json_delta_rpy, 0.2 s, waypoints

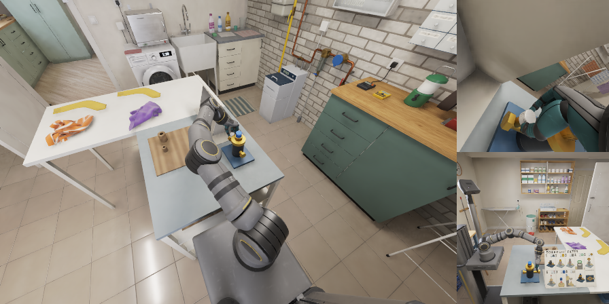R 558 -166 108, -3 0 -100, -32 -95 1, 11, tips 11 23 104, 13 56 105, 5 37 53. Base. Head -26 50. Camera 10 125 694, 58 -28 -77, -44 -90 0

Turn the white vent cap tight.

{"arm": {"position": {"x": -0.1, "y": -0.5, "z": 0.5}, "rotation": {"roll": 0.7, "pitch": 0.2, "yaw": 15.5}, "grip": 0.16, "thumb": {"thumb_x": 0.0, "thumb_y": -3.0, "thumb_z": 0.0}, "index": {"index_x": 0.1, "index_y": 0.0, "index_z": -0.2}, "middle": {"middle_x": 0.0, "middle_y": -0.8, "middle_z": 0.9}}, "head": {"pan": 0.1, "tilt": 0.0}}
